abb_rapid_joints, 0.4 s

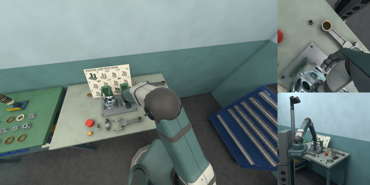R joints -74 43 99 25 -155, 246 553 128, 44 62 -65, -48 -45 -75, 44, tips 15 17 124, 21 77 125, 4 76 125. Torso joints 701. Base. Head 40 55. Camera -5 220 841, 44 37 -82, 64 -77 0
MoveAbsJ [-74.1,42.7,99.4,24.5,-155.1], vmax, fine, tool0;
g_MoveTo 43.9;
Set_thumb [15.1,17.4,124.1];
Set_index [20.7,76.5,125.4];
Set_middle [4.3,76.2,124.8];
Set_torso [700.6];
Set_base [0.0,0.0,0.0];
Set_head [40.0,55.1];

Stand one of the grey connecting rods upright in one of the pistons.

MoveAbsJ [-68.3,38.4,105.6,17.2,-128.6], vmax, fine, tool0;
g_MoveTo 43.6;
Set_thumb [14.8,17.0,123.9];
Set_index [20.7,76.7,125.4];
Set_middle [4.3,75.9,124.7];
